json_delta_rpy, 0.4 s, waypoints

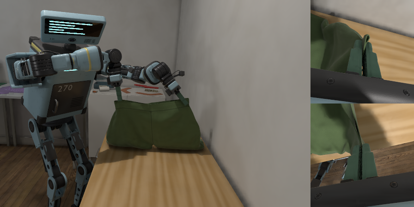R 527 -21 1078, 19 7 -98, 63 -77 7, 3. L 780 197 1069, 66 21 -72, 55 -79 27, 4. Base. Camera 1331 -844 1370, -56 79 -26, 80 59 6

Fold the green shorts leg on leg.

{"right": {"position": {"x": 1.3, "y": -5.7, "z": -46.4}, "rotation": {"roll": 0.0, "pitch": -0.3, "yaw": -0.1}, "grip": 0.05}, "left": {"position": {"x": 2.3, "y": -5.1, "z": -46.5}, "rotation": {"roll": 0.1, "pitch": -0.6, "yaw": -0.1}, "grip": 0.05}, "base": {"forward": -0.1, "left": 0.1, "turn_left": 0.0}}
